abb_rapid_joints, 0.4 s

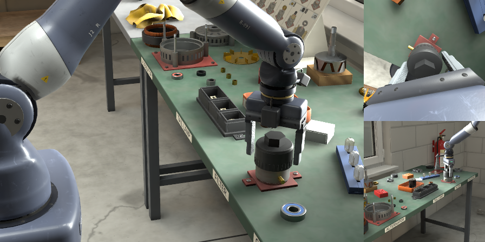R joints -12 54 73 0 53 143, 579 107 63, 0 0 -100, 75 -66 0, 88. Torso joints 462. Camera 121 -892 649, 23 87 -43, 97 -26 0
MoveAbsJ [-11.6,54.3,72.7,-0.1,52.7,143.1], vmax, fine, tool0;
g_MoveTo 88.2;
Set_torso [462.0];

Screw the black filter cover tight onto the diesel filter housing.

MoveAbsJ [-11.5,54.2,73.0,0.2,52.4,92.6], vmax, fine, tool0;
